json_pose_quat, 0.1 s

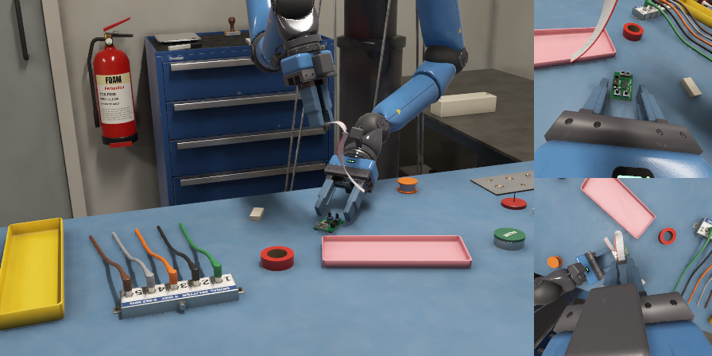R 451 213 214, 9 33 -94, 99 -11 5, 17. L 420 222 25, 86 10 -51, 12 -99 0, 51. Camera 1435 853 525, -74 -58 -34, -61 79 -3
{"right": {"position": [0.451, 0.213, 0.214], "rotation": [0.094, -0.732, -0.660, -0.144], "gripper": 0.017}, "left": {"position": [0.420, 0.222, 0.025], "rotation": [0.031, -0.867, -0.051, -0.495], "gripper": 0.051}}

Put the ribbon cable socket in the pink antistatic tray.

{"right": {"position": [0.446, 0.243, 0.201], "rotation": [0.122, -0.757, -0.622, -0.159], "gripper": 0.000}, "left": {"position": [0.399, 0.222, 0.050], "rotation": [0.031, -0.865, -0.047, -0.499]}}
